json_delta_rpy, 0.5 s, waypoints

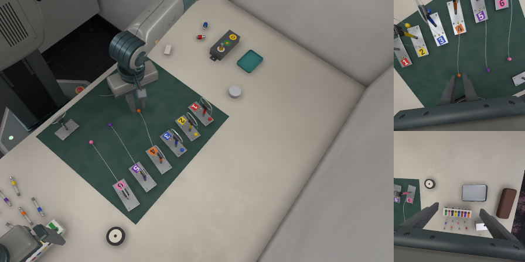R 669 -273 150, 0 0 -100, 0 -100 0, 128. L 477 178 42, -1 -1 -100, -26 -96 1, 21. Camera 880 -82 869, -23 36 -90, 72 69 9

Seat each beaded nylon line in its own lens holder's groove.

{"right": {"position": {"x": 0.1, "y": 0.1, "z": -0.1}}, "left": {"position": {"x": 1.0, "y": 1.1, "z": -28.3}}}
